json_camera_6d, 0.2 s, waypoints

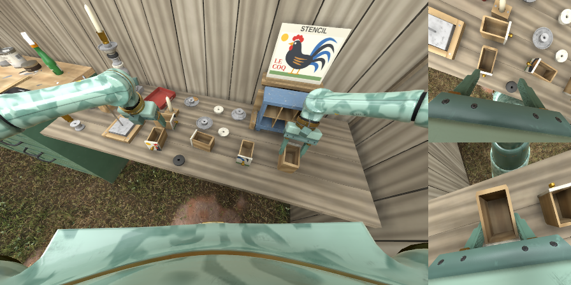R 305 45 574, -15 83 54, -93 -29 20, 57. L -244 -79 562, 3 29 96, 99 9 -6, 82. Base. Camera 1454, 0 -57 -83
{"right": {"position": [0.305, 0.045, 0.574], "rotation": [-0.324, 0.471, -0.820, -0.935, -0.295, 0.199], "gripper": 0.057}, "left": {"position": [-0.244, -0.079, 0.562], "rotation": [0.107, -0.952, 0.287, 0.994, 0.094, -0.059], "gripper": 0.082}, "base": [0.000, 0.000, 0.000]}

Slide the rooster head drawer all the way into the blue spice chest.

{"right": {"position": [0.294, 0.028, 0.554], "rotation": [-0.549, 0.356, -0.756, -0.794, -0.505, 0.339], "gripper": 0.050}, "left": {"position": [-0.274, -0.056, 0.602], "rotation": [0.126, -0.969, 0.212, 0.991, 0.113, -0.074], "gripper": 0.082}, "base": [0.000, 0.000, 0.000]}
